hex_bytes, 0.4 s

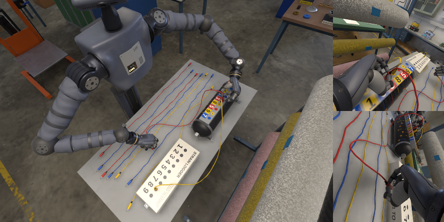R -150 914 318, 20 92 -32, 89 -4 45, 1, tips 17 35 106, 18 57 108, 7 45 63, -10 43 57, -22 42 52. L 260 797 554, -72 57 -40, -48 1 88, 1, tips 18 -35 107, 19 -57 108, 7 -45 62, -11 -43 56, -22 -42 51. Base. Camera 978, -6 85 52, 100 8 0

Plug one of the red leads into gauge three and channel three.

56695D62F7A4ADB9ECFFF800800800800800800800800800800800800800800800800800800800800800FF0800800800800800800800800800800800800800800800800800800
